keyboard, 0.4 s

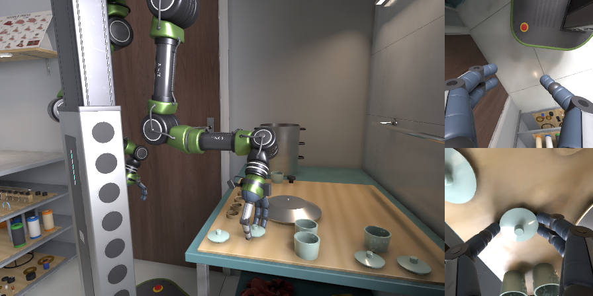R 83 338 632, 1 100 1, 53 -1 85, 55, tips 0 -37 145, 12 34 147, -12 35 147. L -426 452 1120, 11 99 10, -70 15 -69, 64, tips 0 41 145, 12 -40 146, -12 -40 146. Base. Camera 1163, 0 18 98, 100 1 0

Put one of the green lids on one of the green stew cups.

R> d3 r22 w9 q1 x16 thumb 0 6 -1 index 0 -3 -1 middle 0 -4 -1
